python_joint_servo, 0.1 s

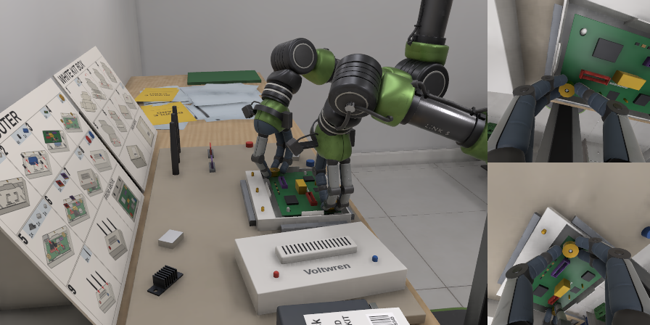R joints -15 0 110 16 -75 154, 485 -82 55, -3 -2 -100, -75 -66 4, 22, tips 0 -19 144, 12 18 146, -12 20 146. L joints -14 -7 117 35 -92 120, 409 77 54, 0 3 -100, 16 -99 -3, 13, tips 0 16 144, 12 -11 145, -12 -17 147. Torso joints 595. Base. Camera 643 804 435, -10 -92 -38, -99 11 -1
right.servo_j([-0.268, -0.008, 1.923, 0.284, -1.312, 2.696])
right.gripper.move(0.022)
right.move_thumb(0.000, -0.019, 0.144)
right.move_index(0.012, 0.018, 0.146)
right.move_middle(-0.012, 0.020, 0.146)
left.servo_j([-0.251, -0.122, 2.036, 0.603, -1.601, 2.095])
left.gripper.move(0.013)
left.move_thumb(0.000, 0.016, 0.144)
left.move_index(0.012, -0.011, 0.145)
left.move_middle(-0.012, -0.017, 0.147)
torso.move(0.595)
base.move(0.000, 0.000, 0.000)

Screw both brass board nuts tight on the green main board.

right.servo_j([-0.217, 0.031, 1.883, 0.502, -1.472, 2.312])
right.gripper.move(0.025)
right.move_thumb(0.000, -0.021, 0.145)
right.move_index(0.012, 0.021, 0.146)
right.move_middle(-0.012, 0.021, 0.146)
left.servo_j([-0.250, -0.122, 2.036, 0.605, -1.603, 2.089])
left.gripper.move(0.000)
left.move_thumb(0.000, 0.001, 0.138)
left.move_index(0.012, -0.006, 0.143)
left.move_middle(-0.012, 0.002, 0.139)
